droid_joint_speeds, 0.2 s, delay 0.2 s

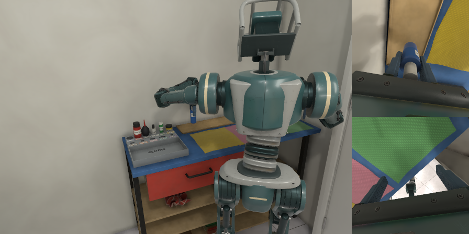R joints 48 23 -31 82 42 -115 28, 530 -221 102, 0 0 -100, 0 -100 0, 110. L joints 60 58 -58 86 74 -94 -34, 493 386 110, 0 0 -100, -83 -55 0, 38. Torso joints 386. Base. Camera -948 68 685, 89 27 -37, 27 -96 -6

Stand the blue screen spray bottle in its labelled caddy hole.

[0.00, 0.00, 0.00, -0.01, 0.00, 0.00, 0.00, 0.00, -0.31, 0.73, 0.13, 0.78, 0.30, 0.20, 0.16, 0.68, 0.000, 0.000, 0.000, 0.00]
